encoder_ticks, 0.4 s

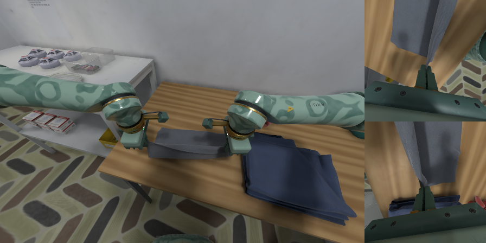R joints 102 43 -94 129 -137 111 -38, 429 -164 867, 13 -8 -99, 99 -1 13, 3. L joints 118 38 -109 126 -120 89 -31, 442 135 877, 14 -1 -99, -99 3 -14, 2. Torso joints 219. Base. Head 0 47. Camera 200 0 1252, 68 0 -73, 0 -100 0
3214,2536,980,3516,484,3309,1611,3,3392,2483,811,3479,679,3055,1699,2,219,0,0,2048,2048,2583

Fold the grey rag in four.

3214,2536,981,3513,488,3309,1607,3,3229,2507,995,3473,548,3238,1595,0,220,0,0,2048,2048,2582
